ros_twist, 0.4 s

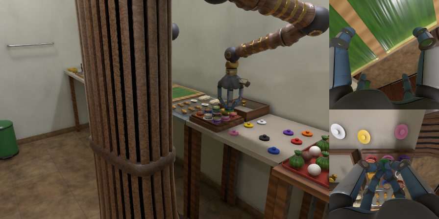R 535 -51 115, 0 -1 -100, -57 82 0, 11, tips 0 -16 178, 15 0 178, 0 14 178, -15 0 178. L 616 736 163, 0 0 -100, 0 -100 0, 195, tips 0 110 179, 110 0 179, 0 -110 179, -110 0 179. Base. Camera -667 -752 581, 67 67 -34, 70 -71 -2

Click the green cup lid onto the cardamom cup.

right_twist: {linear: {x: 0.107, y: 0.199, z: 0.020}, angular: {x: 0.00, y: 0.00, z: 0.00}}
right_gripper: {position: 0.000}
right_thumb: {thumb_x: 0.000, thumb_y: 0.000, thumb_z: 0.000}
right_index: {index_x: 0.000, index_y: 0.000, index_z: 0.000}
right_middle: {middle_x: 0.000, middle_y: 0.000, middle_z: 0.000}
right_ring: {ring_x: 0.000, ring_y: 0.000, ring_z: 0.000}
left_twist: {linear: {x: 0.000, y: 0.000, z: 0.000}, angular: {x: 0.00, y: 0.00, z: 0.00}}
left_gripper: {position: 0.195}
left_thumb: {thumb_x: 0.000, thumb_y: 0.000, thumb_z: 0.000}
left_index: {index_x: 0.000, index_y: 0.000, index_z: 0.000}
left_middle: {middle_x: 0.000, middle_y: 0.000, middle_z: 0.000}
left_ring: {ring_x: 0.000, ring_y: 0.000, ring_z: 0.000}
cmd_vel: {linear: {x: 0.000, y: 0.000}, angular: {z: 0.000}}
